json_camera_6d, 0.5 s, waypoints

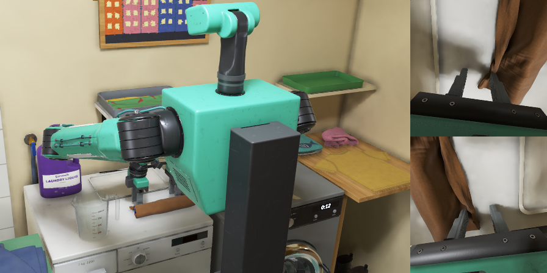R -124 234 1991, -9 92 39, -48 -38 79, 42. L -267 255 1915, -10 91 40, 46 40 -79, 42. Base. Camera 991, 5 -93 -38
{"right": {"position": [-0.124, 0.234, 1.991], "rotation": [-0.872, 0.116, -0.476, -0.481, -0.384, 0.788], "gripper": 0.042}, "left": {"position": [-0.267, 0.255, 1.915], "rotation": [0.881, -0.103, 0.462, 0.463, 0.397, -0.793], "gripper": 0.042}, "base": [0.000, 0.000, 0.000]}

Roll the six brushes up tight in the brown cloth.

{"right": {"position": [-0.131, 0.232, 2.002], "rotation": [-0.872, 0.120, -0.475, -0.478, -0.422, 0.770], "gripper": 0.030}, "left": {"position": [-0.274, 0.254, 1.926], "rotation": [0.879, -0.099, 0.466, 0.459, 0.442, -0.771], "gripper": 0.031}, "base": [0.000, 0.000, 0.000]}
